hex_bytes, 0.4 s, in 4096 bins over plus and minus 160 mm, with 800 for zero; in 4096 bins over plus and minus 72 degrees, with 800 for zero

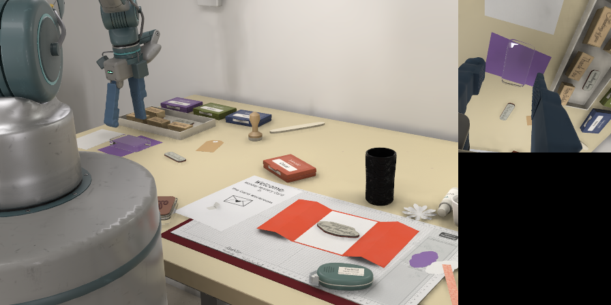R -240 440 1488, 6 100 7, 64 -9 77, 75. Camera 511, -2 35 94, 100 5 0

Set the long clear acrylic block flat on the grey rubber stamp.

81D7999FE8008008002D8
